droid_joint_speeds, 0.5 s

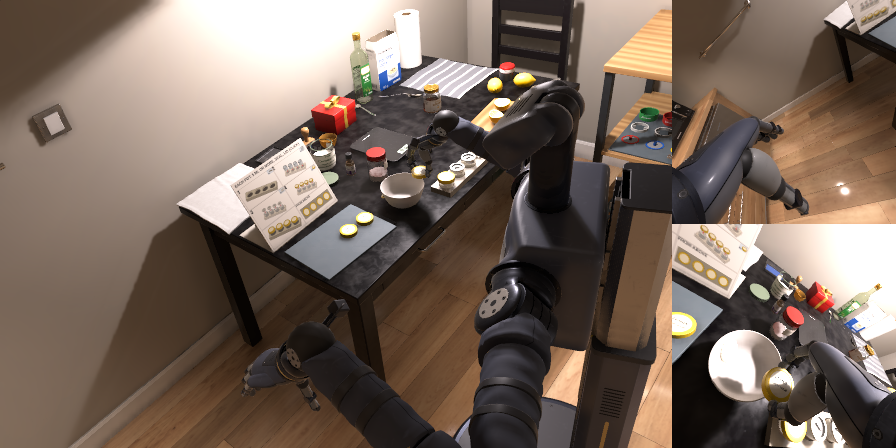R joints 0 51 24 106 36 -85 27, 462 -559 860, 1 0 -100, 84 -55 0, 48, tips 15 15 124, 24 78 125, 6 78 125, -10 43 56, -22 42 51. L joints 47 99 -31 121 93 -65 19, 430 399 1028, 0 0 -100, -99 17 0, 96, tips 15 12 123, 21 -106 124, 4 -106 125, -13 -107 122, -28 -104 102. Torso joints 619. Base. Camera -2 894 1875, 38 -69 -61, -92 -37 -15

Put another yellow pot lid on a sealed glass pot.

[-0.39, -0.08, 0.63, -0.26, 0.13, 0.18, -0.42, 0.65, 0.000, 0.000, 0.000, 0.000, 0.000, 0.000, 0.000, 0.000, 0.000, 0.000, 0.000, 0.000, 0.000, 0.000, 0.000, 0.00, 0.00, 0.00, 0.00, 0.00, 0.00, 0.00, 0.00, 0.000, 0.000, 0.000, 0.000, 0.000, 0.000, 0.000, 0.000, 0.000, 0.000, 0.000, 0.000, 0.000, 0.000, 0.000, 0.000, 0.000, 0.000, 0.000]
